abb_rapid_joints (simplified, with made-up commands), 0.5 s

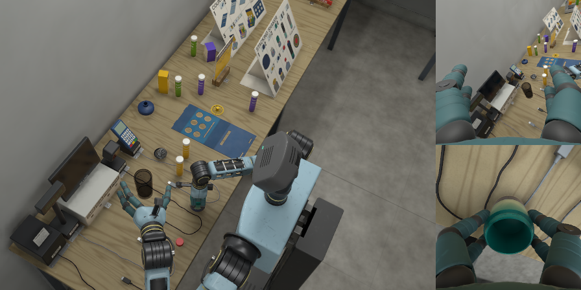R joints 9 20 -43 112 22 -104 110, 344 -95 61, 1 0 -100, 47 -88 0, 49, tips 19 -32 130, 19 34 131, -19 33 130, -19 -32 130. L joints 13 66 36 141 -74 67 -104, 375 191 575, 65 -71 -29, -76 -55 -35, 112, tips 19 66 131, 19 -66 131, -19 -66 131, -19 66 131. Torso joints 862. Base. Camera -11 645 1737, 20 -51 -84, -88 -48 7
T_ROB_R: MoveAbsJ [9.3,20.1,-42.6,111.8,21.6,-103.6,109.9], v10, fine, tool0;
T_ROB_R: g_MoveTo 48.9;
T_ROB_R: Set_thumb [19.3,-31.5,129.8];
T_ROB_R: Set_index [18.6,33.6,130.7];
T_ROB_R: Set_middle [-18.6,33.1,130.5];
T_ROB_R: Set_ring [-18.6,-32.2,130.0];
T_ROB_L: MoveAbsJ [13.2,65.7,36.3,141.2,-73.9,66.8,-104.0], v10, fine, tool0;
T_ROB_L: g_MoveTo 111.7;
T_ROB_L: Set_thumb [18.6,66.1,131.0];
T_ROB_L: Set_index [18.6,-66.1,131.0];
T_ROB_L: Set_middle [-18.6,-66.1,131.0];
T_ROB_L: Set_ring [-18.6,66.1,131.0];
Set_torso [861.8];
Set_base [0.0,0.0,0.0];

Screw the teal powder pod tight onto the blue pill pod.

T_ROB_R: MoveAbsJ [-0.2,9.1,-31.8,110.1,8.3,-104.8,146.1], v100, fine, tool0;
T_ROB_R: g_MoveTo 34.4;
T_ROB_R: Set_thumb [18.6,1.7,117.6];
T_ROB_R: Set_index [18.6,-16.7,105.8];
T_ROB_R: Set_middle [-18.6,-16.3,105.8];
T_ROB_R: Set_ring [-18.6,16.4,105.5];
T_ROB_L: MoveAbsJ [13.5,66.5,35.6,140.8,-73.9,66.2,-103.9], v10, fine, tool0;
Set_torso [860.7];
